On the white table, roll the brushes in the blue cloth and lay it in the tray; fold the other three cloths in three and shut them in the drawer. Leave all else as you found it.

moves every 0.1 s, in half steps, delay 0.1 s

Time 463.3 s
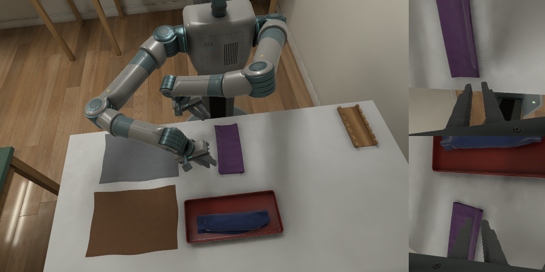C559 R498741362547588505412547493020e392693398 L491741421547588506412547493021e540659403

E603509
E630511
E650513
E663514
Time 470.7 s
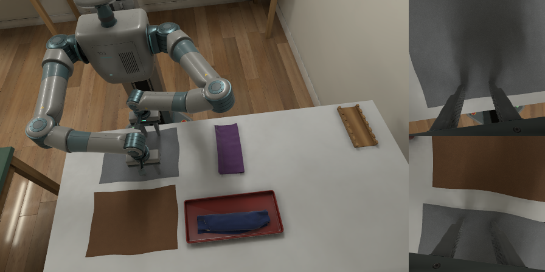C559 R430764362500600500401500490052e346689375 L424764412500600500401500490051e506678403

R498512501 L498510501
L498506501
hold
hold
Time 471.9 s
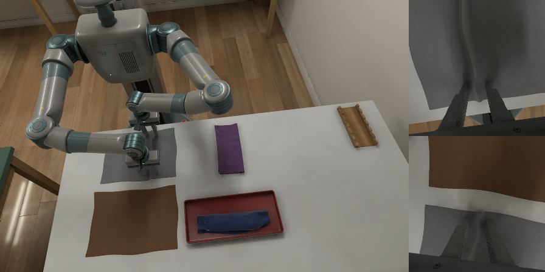C559 R428765362500600500401500490034e344690374 L423765412500600500401500490035e504679402

R490502499 L489504501e495498495
R489502501500500500496 L492504500500500500496
R489502501 L490504499
R489502501500500500495 L489504501498500499496
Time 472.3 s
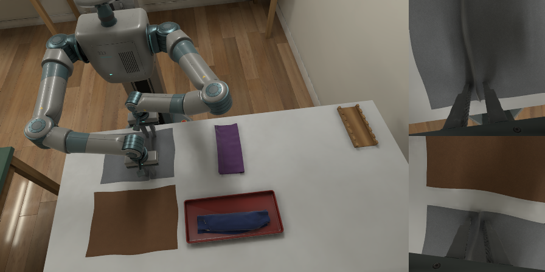C559 R427765362500600500401500490025e343690374 L422765412500600500401500490026e503679401

R489502501 L489504501
R490502499500500500496 L489504501499500502495
R489502501
R490502499500500500495 L491504502500500500496
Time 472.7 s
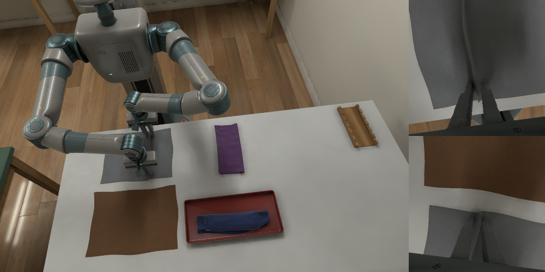C559 R426765362500600500401500490017e342690374 L421765412500600500401500490017e502679400

R489502501 L489504501
R489502501500500500497 L489504501500500500495
R489502501 L489504501
R490502499499500502497 L490504499500500500497
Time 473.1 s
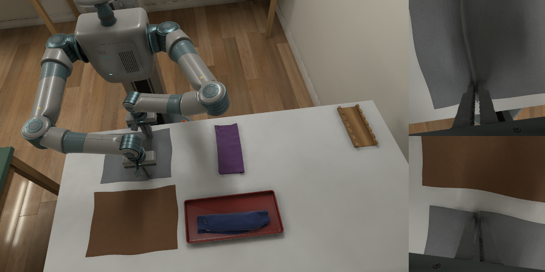C559 R425765361501600500401500489009e341690374 L420765412500600500401500490009e501679400

R490502499 L490504499
L490502499500500500504
R492502500
R494502500502502501495 L496504501499500502495
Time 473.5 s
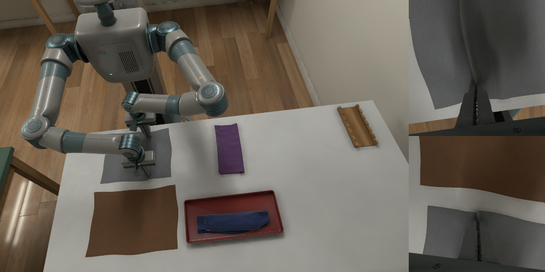C559 R424765361500600499401500489004e340690374 L419765412500600500401500490005e499679399

hold
hold
R498502501500500500500
hold
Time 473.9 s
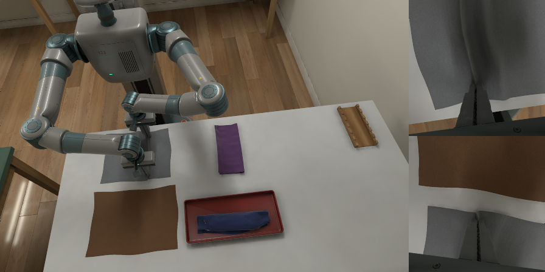C559 R424765361500600500401500490002e340690374 L419765412500600500401500490003e500679399

hold
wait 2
R494490500 L495492503
R492478500 L493480502
R490464499 L489464501
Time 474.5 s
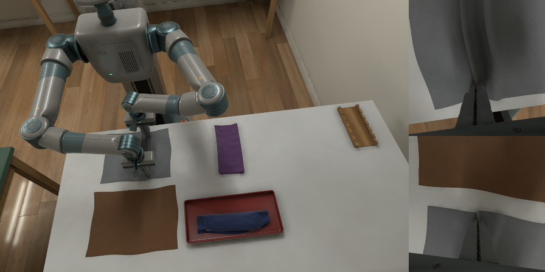C559 R423765361500600500401500490002e340689374 L418765412499600500401499490003e500678399

R489454501 L489454503
R489450501 L487450503
R485448500 L487450503
R482450499 L483452502501500498500
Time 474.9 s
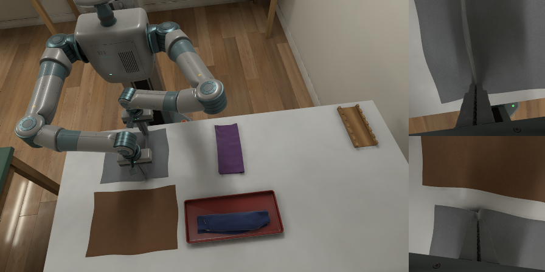C559 R422757361500600500401500490002e338685374 L417757412499600500401499490003e499673399

R478454498501500498500 L477454500501500496500
R469456498501500496500 L469456500
R463458499502500494500 L461458498502500494500
R457462497502500492500 L457460499502500492500
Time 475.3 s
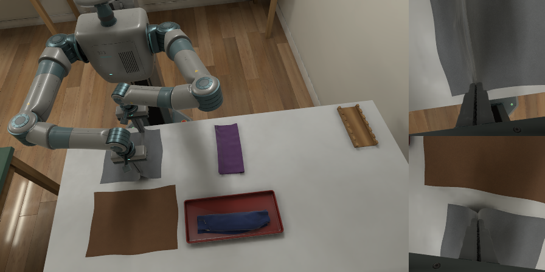C559 R418750361501600500401502490002e333681374 L413750411501600500401501490003e493667398

R455464497500500492500 L455464499500500492500
R453470496500500492500 L453470498501500490500
R453472496501500490500 L453474498501500490500
R451476498501500488500 L451478498501500488500
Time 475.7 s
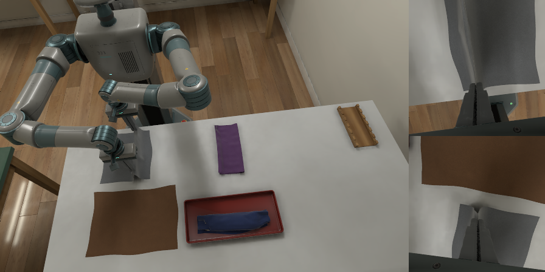C559 R411745360506600500401506490002e323680374 L405745411506600501401506490003e482662394

R449478497502500486500 L449480497502500486500
R447484497502500484500 L447484497502500486500
R447488497502500484500 L447488497502500484500
R447494497503500482500 L447494497503500482500e405484492
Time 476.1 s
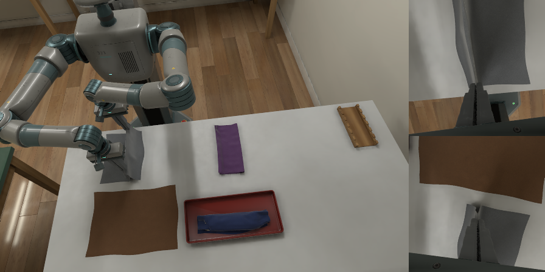C559 R403742359515599501402515490002e310681376 L397743410514599502402514490003e469659392

R447500497503500482500 L449500497503500480500e403490493
R447506497504500478500 L449506497501500480500
R449510497504500478500 L449510497502500478500
R451516498502500476500 L451514498502500478500
